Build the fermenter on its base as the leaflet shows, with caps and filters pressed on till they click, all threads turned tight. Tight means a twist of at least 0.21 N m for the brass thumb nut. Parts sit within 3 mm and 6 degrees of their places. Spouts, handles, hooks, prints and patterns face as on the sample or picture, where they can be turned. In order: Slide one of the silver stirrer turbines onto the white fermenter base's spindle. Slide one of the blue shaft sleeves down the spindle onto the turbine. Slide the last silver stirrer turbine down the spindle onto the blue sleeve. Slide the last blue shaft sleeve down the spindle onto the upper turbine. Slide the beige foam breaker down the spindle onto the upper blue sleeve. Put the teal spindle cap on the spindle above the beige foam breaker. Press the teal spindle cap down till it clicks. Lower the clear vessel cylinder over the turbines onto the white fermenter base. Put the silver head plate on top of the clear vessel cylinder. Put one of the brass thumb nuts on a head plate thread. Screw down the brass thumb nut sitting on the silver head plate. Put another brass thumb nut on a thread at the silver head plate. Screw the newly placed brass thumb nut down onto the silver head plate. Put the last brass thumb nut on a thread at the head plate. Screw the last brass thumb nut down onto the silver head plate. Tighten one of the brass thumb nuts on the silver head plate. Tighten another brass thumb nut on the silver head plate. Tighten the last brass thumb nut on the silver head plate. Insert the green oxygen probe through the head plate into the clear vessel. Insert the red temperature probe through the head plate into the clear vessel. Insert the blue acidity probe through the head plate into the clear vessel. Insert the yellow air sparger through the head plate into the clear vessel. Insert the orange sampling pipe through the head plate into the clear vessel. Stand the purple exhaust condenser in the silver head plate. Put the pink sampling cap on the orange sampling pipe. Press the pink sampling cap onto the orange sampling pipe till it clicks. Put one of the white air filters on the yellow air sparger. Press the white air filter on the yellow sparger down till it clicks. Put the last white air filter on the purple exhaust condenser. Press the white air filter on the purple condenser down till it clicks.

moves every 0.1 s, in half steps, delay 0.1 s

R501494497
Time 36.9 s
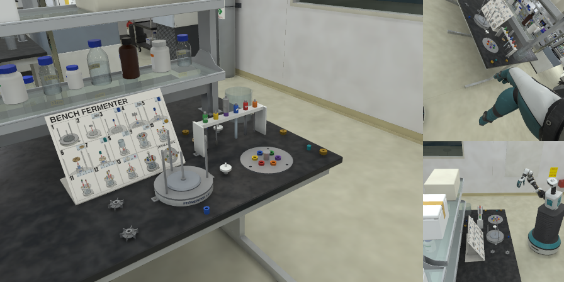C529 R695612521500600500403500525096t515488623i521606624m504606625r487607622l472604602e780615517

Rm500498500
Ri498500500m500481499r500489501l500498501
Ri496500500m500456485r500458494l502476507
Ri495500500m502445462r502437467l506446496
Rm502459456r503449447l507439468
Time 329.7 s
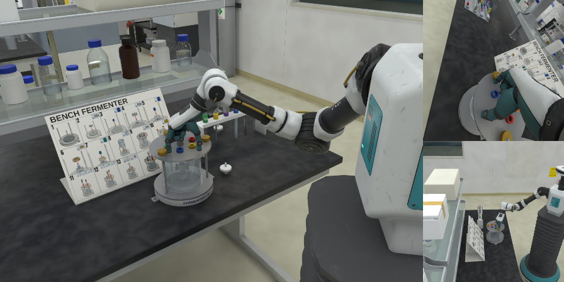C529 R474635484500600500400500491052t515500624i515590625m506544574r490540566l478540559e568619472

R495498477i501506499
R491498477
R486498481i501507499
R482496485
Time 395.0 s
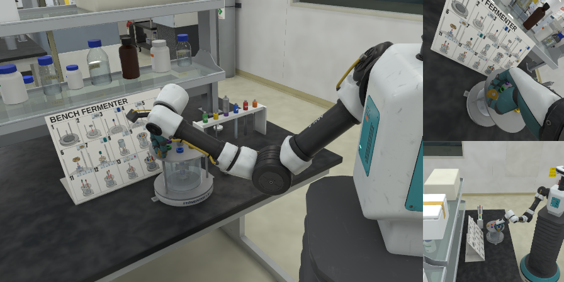C529 R457636482500600500457500590019t514530623i524563625m507567626r490543556l478542551e535623434

R503496498500500500500
hold
hold
hold
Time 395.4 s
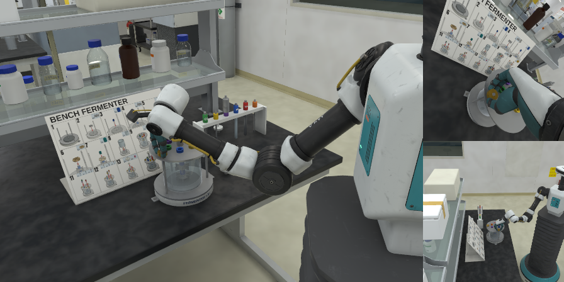C529 R457636482500600500456500590019t514530624i524562625m505566625r490543556l478542551e535623434

R501496497500500500500
hold
hold
R503496498
R501496497
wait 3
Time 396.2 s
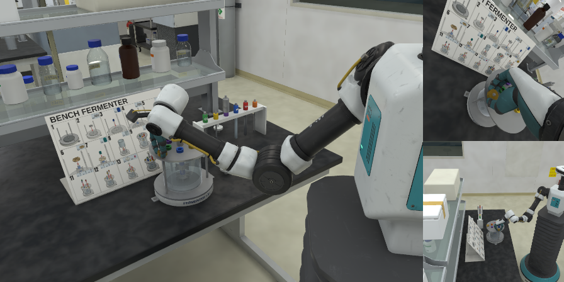C529 R457636482500600500456500590018t514530624i523562625m505566625r490543556l478542551e535623433

hold
Rt504514496i499494498m501490496
Rt500501500i500499500m500499500
Rt500498500i500502500m500502500
Rt500497500i500504500m499504500
Rt501493500i500508500m500507500r500499502l500499501
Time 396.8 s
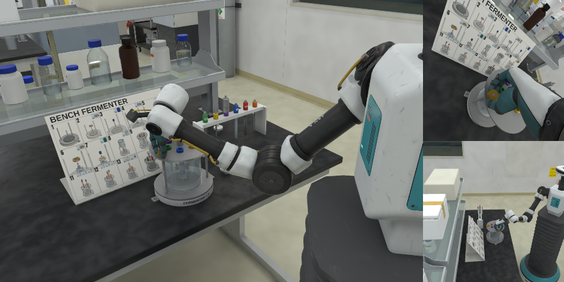C529 R457636482500600500456500590024t514527624i524564625m505569626r490543556l478542551e534623433

Rt501493500i500509500r500497503l500498504
Rm501503500r500497505l500499503
Rr500499506l501499505
R503496498502486499500i500501501m501499500r500500505
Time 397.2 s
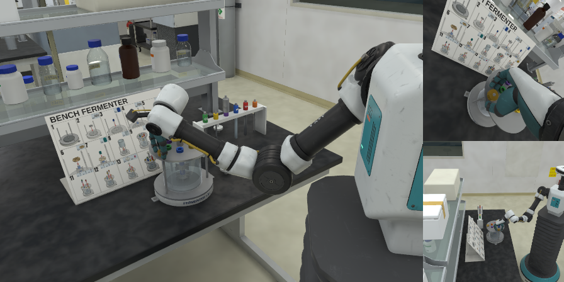C529 R457636482500600500456500590037t515521624i524573625m506574626r490540561l478540554e534623433

R509496499502456499500r500499503l500500503
R510496501500428500500r500500502l500500502
R508496502500414500500r500500502
R504496500500412500500l501500501
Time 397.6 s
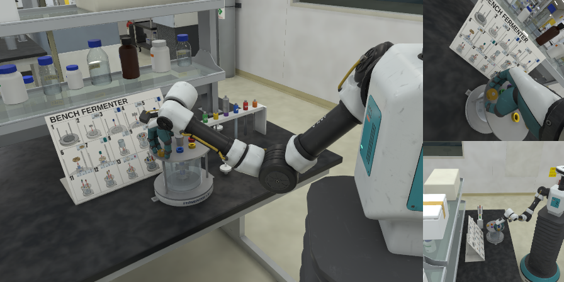C529 R458636482500600500424500565037t515521624i524573626m506573626r490540565l478540558e541626441

R502496496500412500500l501500501
R501494497498412501500
R501494497498410501500l500499501
R502494496498426501500
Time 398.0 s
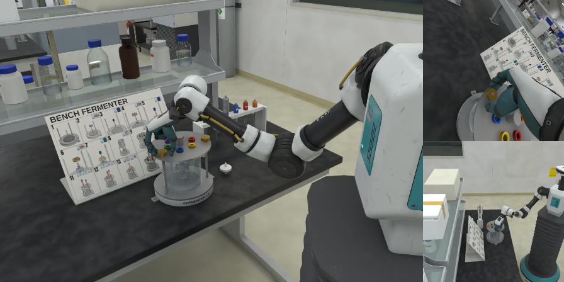C529 R458636482501600501400500509037t515521624i524573626m506573626r490540566l479539559e548623456

R502494496498458501500
hold
R501496497
hold
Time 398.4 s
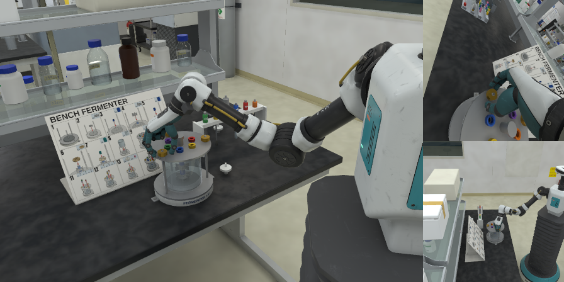C529 R458636482500600500400500491037t515521624i524573626m506573626r490540566l478539559e548620460

Rt500504501i500494500m500494500
hold
Rt500504500i500494499m500494499
Rt500505500i500494500m500494500
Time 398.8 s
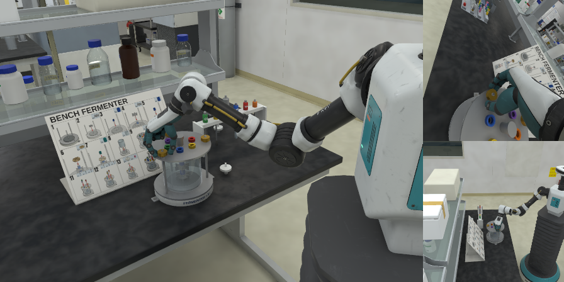C529 R458636482500600500400500491028t515524625i524567625m506568626r490540566l478539559e549620460

Rt500505500i500495500m500499500
Ri500501500
Rt501505499i499497499m500496498
Rt502516495i499492497m500490496r500500498l501501498
Rt503526491i498485496m499485494r500500497
Rt503528489i498484495m499484493l501500497
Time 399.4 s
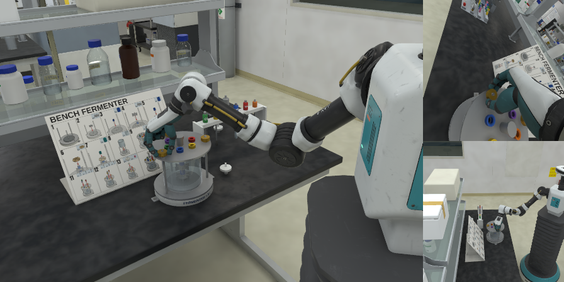C529 R458636482500600500400500491021t515529624i524564625m506565625r490540564l479540558e549620460

Rt503528489m499484494r500500497l501500498
R501496497500512500500r500500497l500500498
R501496497500526500500i497485495l500500498
R501496497501534502500r500500497l500500498
R502496499503536501500
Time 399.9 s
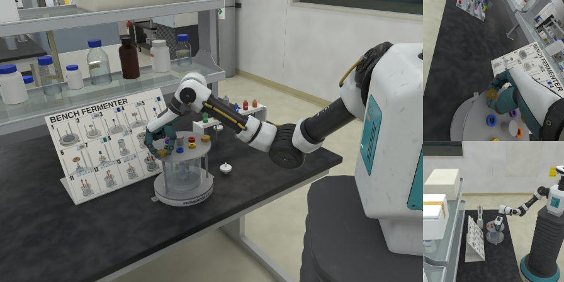C529 R458636482500600500400500498020t513529624i524563625m505565625r490540561l479540555e548621458

R502496499502536499500t508529489r500501497l500501498
R502496499500536500500
R503496501500536500500
R503496501502538499500t510529489i498487495m500484493r500501498l500501498
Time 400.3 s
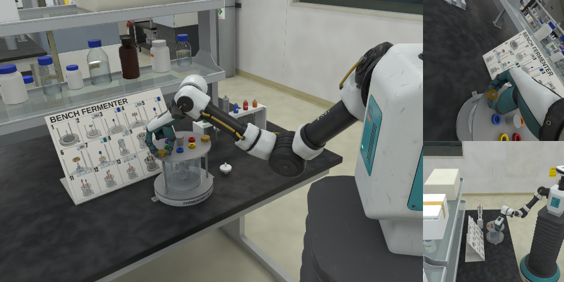C529 R457636482499600500403499525020t511529624i524562625m505565626r490541558l478540553e547625451

R504496502502538499500
R504496502502536499500
R507496503502528499500i498490496m499482492r500502499
R507496503502520499500
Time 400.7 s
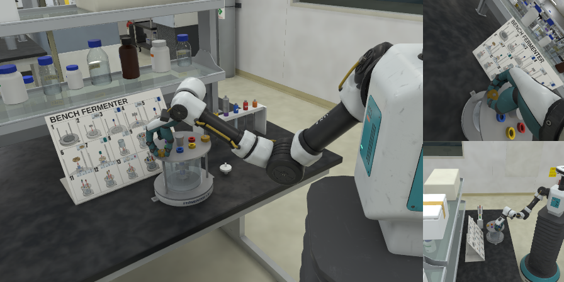C529 R457636481499600500411500545018t512530624i524560624m506566626r490541556l478541551e545626446

R507496503500516500500
R507496503499514498500t510527490
R507496503501514497500
R507496503502514499500
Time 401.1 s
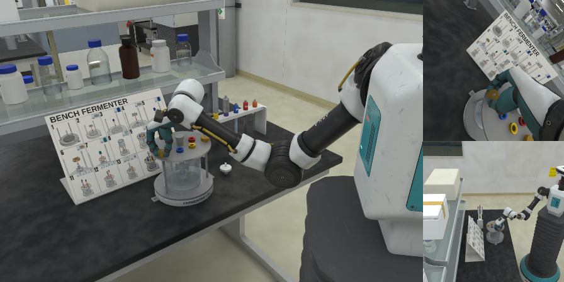C529 R457636482499600500417500555018t512530624i525560624m506566626r490543556l478541551e543626443

R507496503502514499500
R507496503502514499500
R507496503501514497500t511527489i497490496
R507496503501514497500
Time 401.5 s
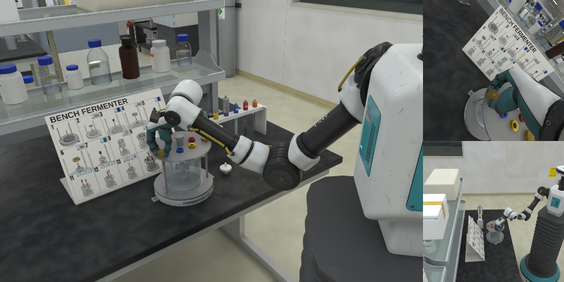C529 R457636482499600500422499562018t512530624i525560624m506566626r490543556l478541551e542626441

R507496503499514498500
R509494504500514500500
R509496504502514499500
R503496498500496500500m499480491
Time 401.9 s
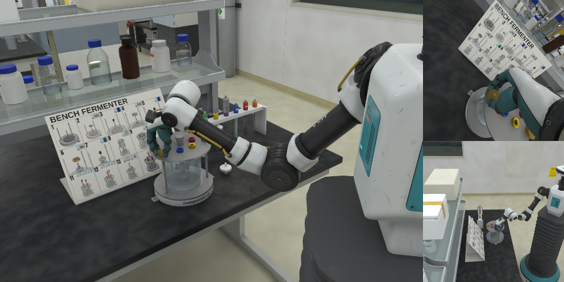C529 R457636481500600499426500567018t513530623i524560624m506567626r490543556l478541551e541626440

hold
hold
hold
hold
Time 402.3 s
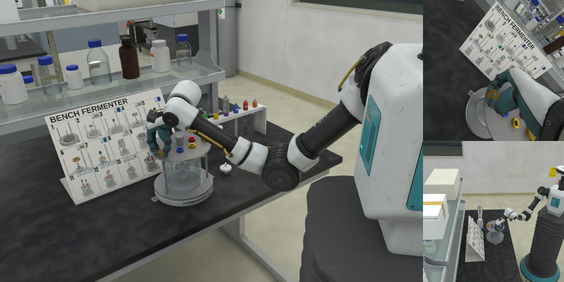C529 R457636481499600499424500565018t514530623i524560624m506567626r490543556l478541551e541626440

R505496501t505514496i499495498m499489496
R508496505t501500500i500501500m500499500
Rt500498500i500502500m500502500
Rt500496500i500504500m500504500
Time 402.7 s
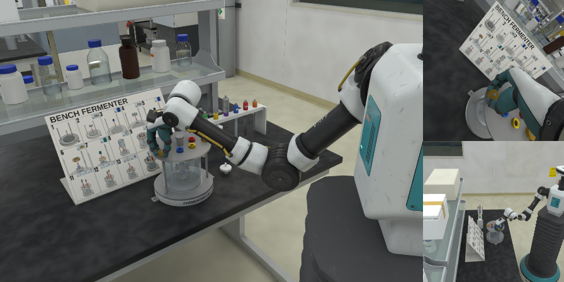C529 R457636481499600499424500565019t514529624i524561624m506568626r490543556l478541551e541626441

Rt500492500i500509500m500507499r500499502l500499501
R503494501t500492500i499510500r500497503l501497503
R502482499t501495500i499510500m500502499r500498506l501498505
R501470497i499504501m500499500r500499504
